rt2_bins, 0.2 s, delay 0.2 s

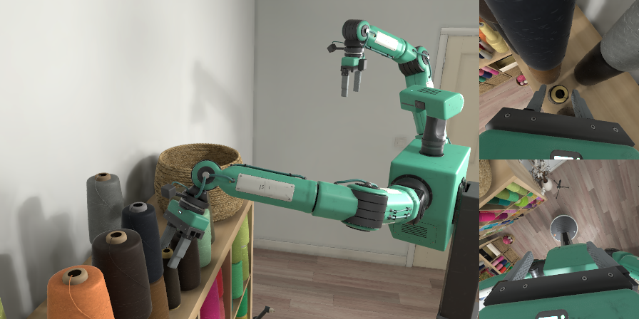R 345 42 1748, 0 0 -100, 0 -100 0, 110. L 434 930 1490, 18 52 -83, 94 -34 -1, 52. Camera -189 1577 2036, 52 -79 -33, -83 -55 0

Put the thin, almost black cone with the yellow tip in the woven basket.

0 128 128 128 128 128 128 0 128 128 128 128 128 128 135
